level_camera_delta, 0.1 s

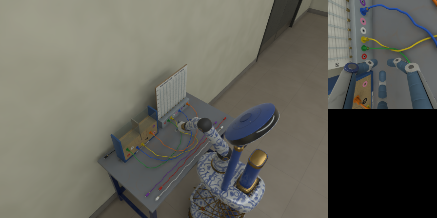R 90 1640 1329, -25 77 59, 15 63 -76, 27, tips 0 -21 147, 18 10 146, -18 11 147. Base. Camera 1768, -2 72 69, 100 3 0

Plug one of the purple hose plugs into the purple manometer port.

R563506518486516494499t500500500i500500500m500500500 B500500500
